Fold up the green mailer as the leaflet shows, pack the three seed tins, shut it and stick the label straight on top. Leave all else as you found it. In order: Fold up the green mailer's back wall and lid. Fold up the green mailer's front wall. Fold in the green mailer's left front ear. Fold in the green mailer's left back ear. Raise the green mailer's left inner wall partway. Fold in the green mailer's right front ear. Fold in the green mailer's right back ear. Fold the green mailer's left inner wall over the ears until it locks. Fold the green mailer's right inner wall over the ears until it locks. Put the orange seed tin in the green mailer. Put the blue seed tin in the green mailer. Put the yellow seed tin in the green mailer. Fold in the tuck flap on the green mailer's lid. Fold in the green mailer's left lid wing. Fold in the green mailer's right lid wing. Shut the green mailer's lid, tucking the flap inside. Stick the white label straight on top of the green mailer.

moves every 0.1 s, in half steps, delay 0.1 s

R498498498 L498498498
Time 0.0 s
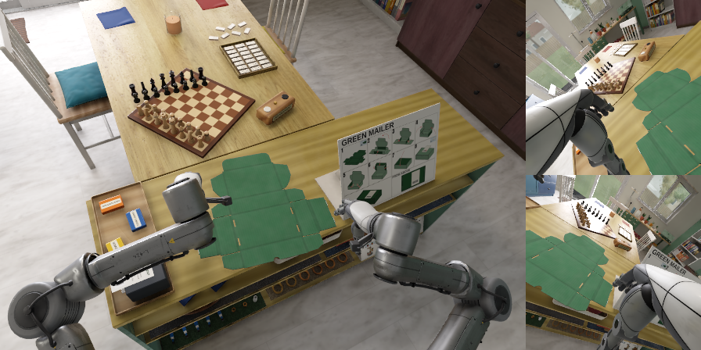C555 R567713353500600500477500597104t509490633i525612635m507613635r489613631e645710308 L463703366500600500523500403104t509510633i525388635m506387635r489387631e400683290

R498496498 L498496498
R500490498e498494502 L500492496e502496502
R500482496e498486500 L500484496e502488502
R500476496e498480502 L500476496e500480502
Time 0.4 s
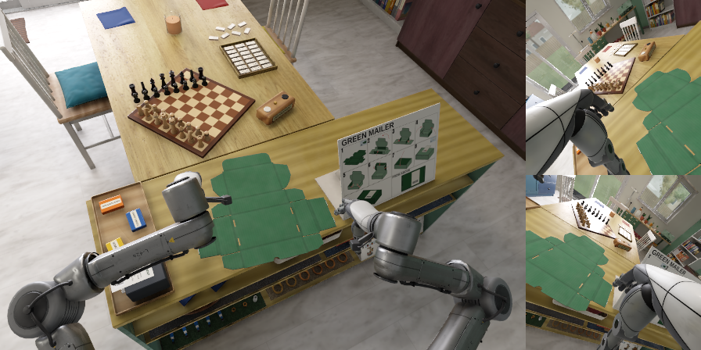C555 R567712353500600500477500597104t509490633i525612635m507613635r489613631e645710308 L463702366500600500523500403104t509510633i525388635m506387635r489387631e400682291

R498470496e498474502 L498470498e500472502
R498464498e498466502 L498464498e502466502
R498454498e498458502 L498454498e502460502
R500448498e496454504 L498448496e502456502
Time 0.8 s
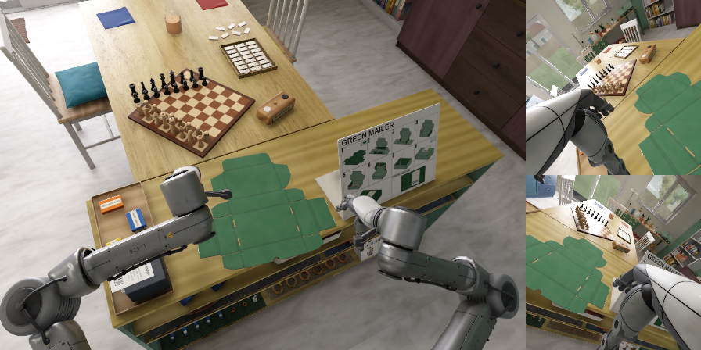C555 R567705353500600500477500597104t509490633i525612635m507613635r489613631e645704308 L463696366500600500523500403104t509510633i525388635m506387635r489387631e400676291

R500442498e496450504 L500442496e502450502
R498444498e496452504 L500446498e502452502
R498448496e496454504 L498450498e502454502
R498450496e498454502 L498452498e502456502
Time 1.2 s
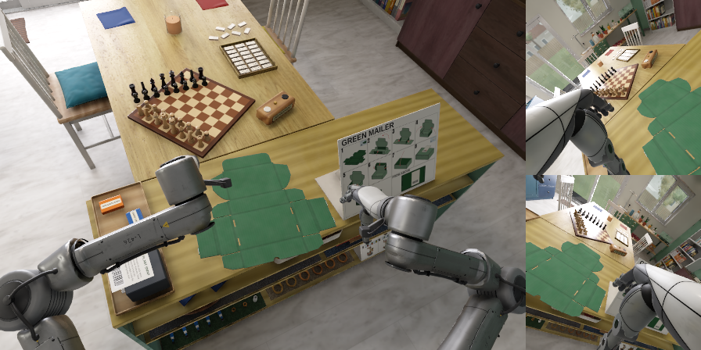C555 R567694353500600500477500597104t509490633i525612635m507613635r489613631e645693308 L463684366500600500523500403104t509510633i525388635m506387635r489387631e400666291

R500452498e498456502 L498452498e502456502
R500452498e498458502 L500452498e502458502
R498454498e496458502 L500454496e502458502
R498452498e496456502 L498452496e500456502
